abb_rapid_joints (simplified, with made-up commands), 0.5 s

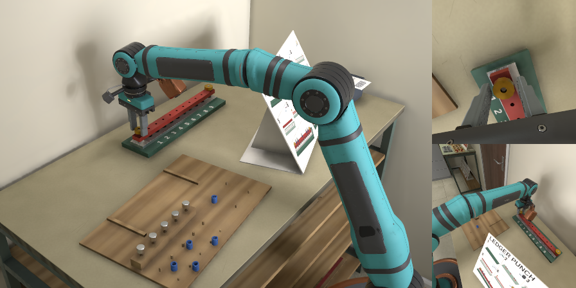R joints -10 21 78 0 81 104, 857 139 73, 0 0 -100, 100 -7 0, 38. Base. Camera -143 1001 878, 53 -65 -55, -78 -63 0
MoveAbsJ [-9.9,21.0,77.6,0.0,81.2,104.1], v10, fine, tool0;
g_MoveTo 38.2;
Set_base [0.0,0.0,0.0];

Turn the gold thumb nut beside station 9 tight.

MoveAbsJ [-9.9,21.1,77.5,0.2,81.3,37.6], v10, fine, tool0;
Set_base [0.0,-0.1,0.0];
